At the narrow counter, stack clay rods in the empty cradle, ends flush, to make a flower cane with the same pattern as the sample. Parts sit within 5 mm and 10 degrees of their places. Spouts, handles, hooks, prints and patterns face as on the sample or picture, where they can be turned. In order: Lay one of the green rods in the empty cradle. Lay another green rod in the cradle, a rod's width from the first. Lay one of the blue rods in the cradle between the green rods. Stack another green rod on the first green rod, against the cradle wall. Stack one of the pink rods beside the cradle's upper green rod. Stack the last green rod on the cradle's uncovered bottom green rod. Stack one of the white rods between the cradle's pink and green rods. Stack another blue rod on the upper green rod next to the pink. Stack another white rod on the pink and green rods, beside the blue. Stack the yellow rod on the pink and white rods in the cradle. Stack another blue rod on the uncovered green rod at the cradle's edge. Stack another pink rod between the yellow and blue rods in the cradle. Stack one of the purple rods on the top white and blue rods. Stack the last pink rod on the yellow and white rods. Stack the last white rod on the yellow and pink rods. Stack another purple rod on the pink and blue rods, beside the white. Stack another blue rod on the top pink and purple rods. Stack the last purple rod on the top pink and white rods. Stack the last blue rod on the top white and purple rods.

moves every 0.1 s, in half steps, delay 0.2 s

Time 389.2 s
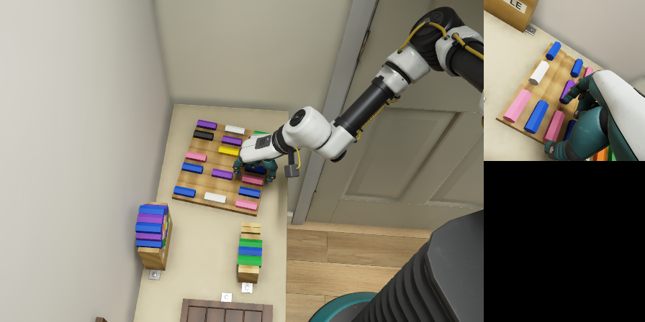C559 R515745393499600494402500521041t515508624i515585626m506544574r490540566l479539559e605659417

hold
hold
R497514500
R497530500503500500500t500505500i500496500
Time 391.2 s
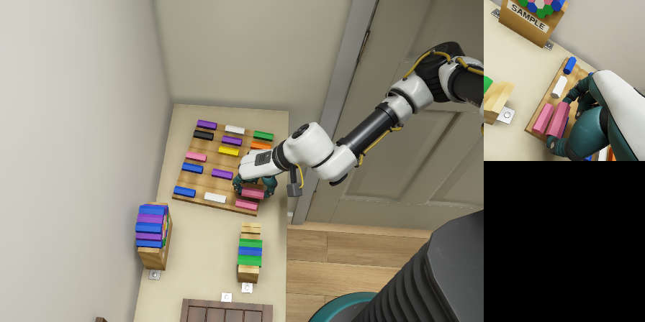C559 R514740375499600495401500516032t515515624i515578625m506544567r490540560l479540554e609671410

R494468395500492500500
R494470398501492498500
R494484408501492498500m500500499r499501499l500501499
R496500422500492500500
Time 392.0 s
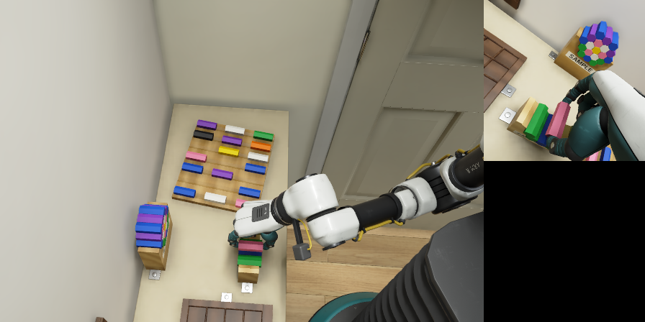C559 R512736341500600495400500506032t515515624i515578625m506545564r490542557l478541552e612706361

hold
hold
hold
R500518497
R500536500
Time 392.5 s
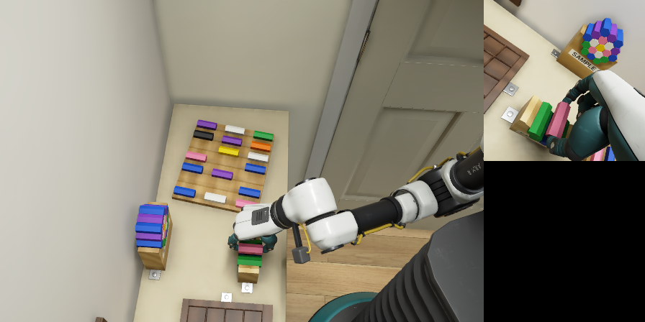C559 R512737341499600495400500506032t515515624i515578625m506545564r490542557l478541552e613706361

R500536500
R500522500t500506500i501494500r500501500
R500510497t500502500i500498500r500501500
R500504497t500499500i500501500r500499500
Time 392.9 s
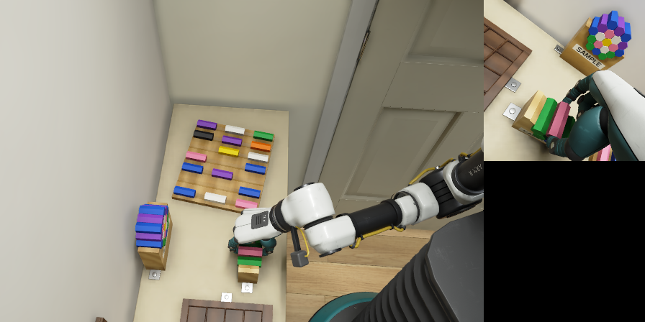C559 R512742341500600495400500506032t515515624i515578625m506545564r490542557l478541552e614706360

Rt500497500i500503500r500499500
Rt500495500i500505500
Rt500494500i500506500m500499504r500500502l500500502
Rt500496500i500504500m500500506r500501504l500500503
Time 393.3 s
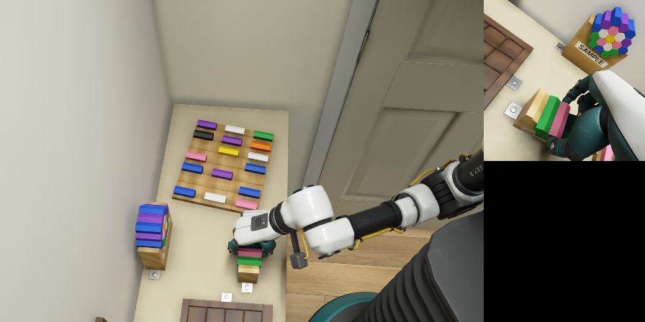C559 R512744341499600495400500506034t515513624i515580626m506545564r490541557l478541552e614706360

Rm500500506r500499506l501498505
R500494497m500500506r500500504l500499503
R500484497r500500503
R500470500r500500502l500500502
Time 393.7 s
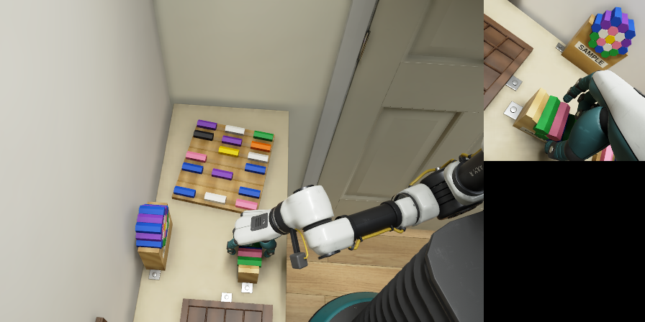C559 R512744341499600495400500506042t515508624i515585626m506544570r490541562l478540556e614706360

R499454514504500498500m500500501r500500502
R500446533510500497500m500500501
R499466564517502498500r500500501l501500501
R500496593524506495500r500499501
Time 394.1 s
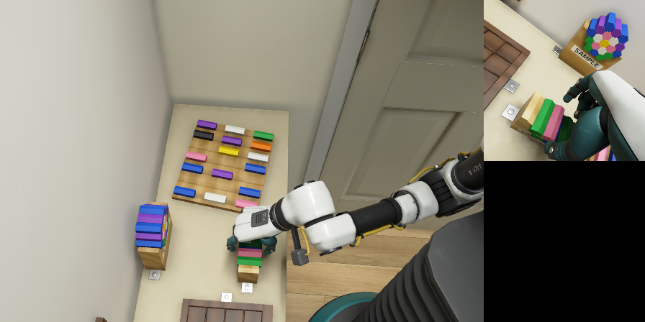C559 R512739342500600496400500506042t515508624i515585626m506544573r490541565l478540558e613705362

R501518608526506495500
R500522610525506496500l500499501
R500524610524506498500
R500522610523506500500
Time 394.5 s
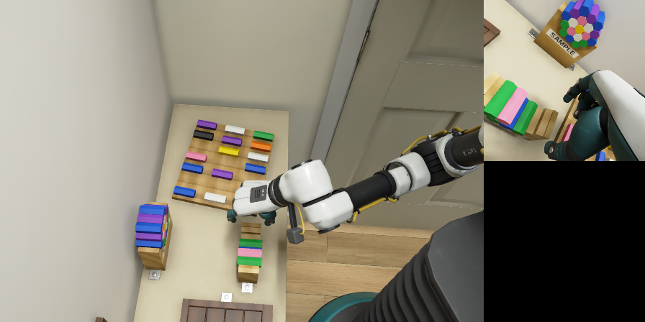C559 R512737359503599510400502509042t515508624i515585626m506544574r490540566l479540559e610699379

R507520610518506499500
R511516611517506498500
R519512612514506498500
R523510612510506500500
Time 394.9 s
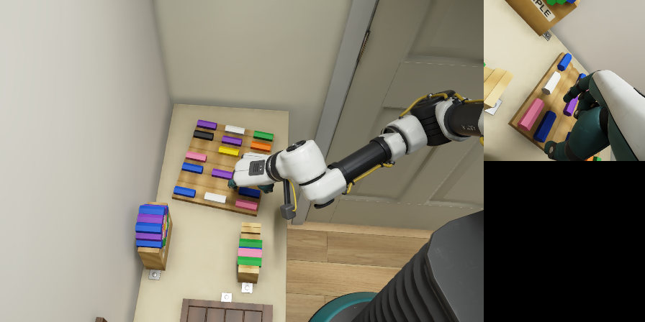C559 R513742383504597525401501513042t515508624i515585626m506544574r490540566l478539560e610687397

R527508613507506500500
R527506608504506501500
R520504587
R513502562503504500500
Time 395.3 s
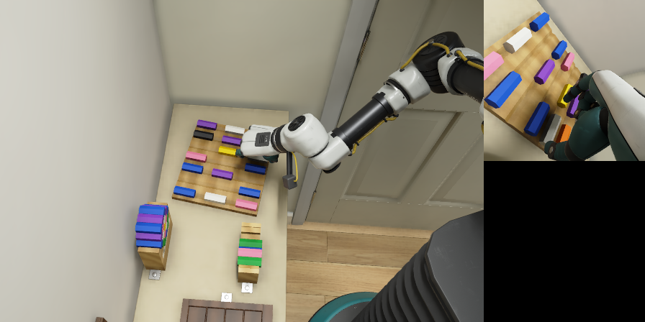C559 R518744410506595532402501518042t515508624i515585626m506544574r490540566l478539560e604656418

R512502551e433418510
R512502544500504500500e452446504
R508506539e504498501
R507504528e537532500
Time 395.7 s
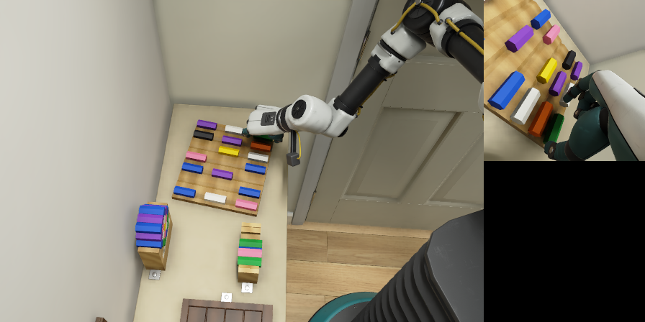C559 R521746422507594533402500520042t515508624i515585626m506544574r490540566l478539560e595642421

Re526526499
R503496500e508510499
Re503504500
Re500504500
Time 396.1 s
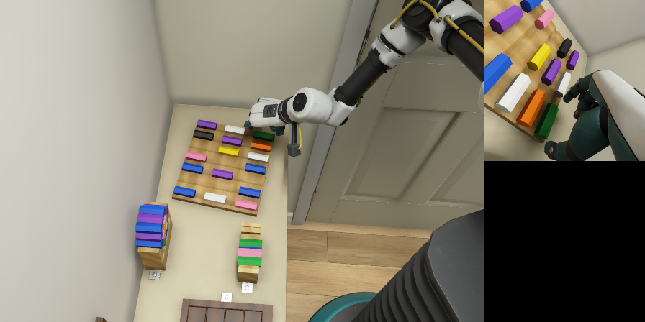C559 R522747428507594532402500521042t515508624i515585626m506544574r490540566l478539560e597643421

Re500504500
Re503504500
R500496500
R499510502502500501500
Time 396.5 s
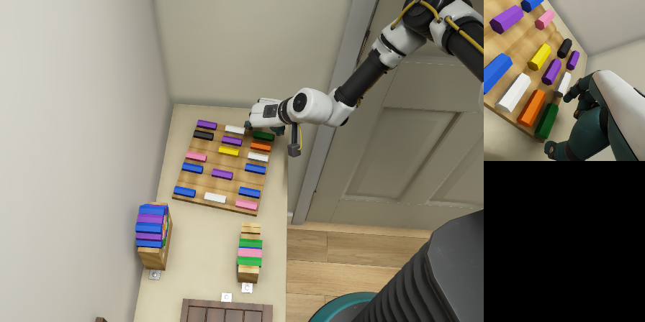C559 R522747428507594532402500521042t515508624i515585626m506544574r490540566l478539560e597643422

R500524500t500505500i500496500
R501530496
R501524496t500505500i500496500
R500514497t500504500i500496500
